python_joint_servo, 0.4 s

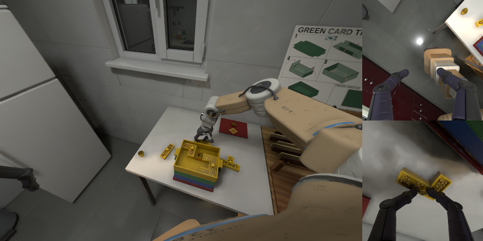R joints 81 32 -124 64 -44 0 49, 488 -372 841, 19 -4 -98, 19 98 0, 21, tips 0 -19 146, 0 18 147. L joints 130 38 -107 116 -84 31 -104, 341 264 1166, 0 0 -100, 0 -100 0, 59, tips 0 38 146, 0 -38 146. Torso joints 604. Base. Head -26 43. Camera 92 -36 1479, 66 -32 -68, -44 -90 0
right.servo_j([1.421, 0.561, -2.172, 1.121, -0.761, 0.002, 0.854])
right.gripper.move(0.021)
right.move_thumb(0.000, -0.019, 0.146)
right.move_index(0.000, 0.018, 0.147)
left.servo_j([2.263, 0.658, -1.872, 2.029, -1.461, 0.536, -1.823])
left.gripper.move(0.059)
left.move_thumb(0.000, 0.038, 0.146)
left.move_index(0.000, -0.038, 0.146)
torso.move(0.604)
base.move(0.000, 0.000, 0.000)
head.move(-0.450, 0.750)

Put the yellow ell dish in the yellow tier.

right.servo_j([1.414, 0.558, -2.172, 1.115, -0.755, 0.000, 0.852])
right.gripper.move(0.012)
right.move_thumb(0.000, -0.014, 0.146)
right.move_index(0.000, 0.013, 0.147)
left.gripper.move(0.060)
left.move_thumb(0.000, 0.039, 0.146)
left.move_index(0.000, -0.038, 0.147)
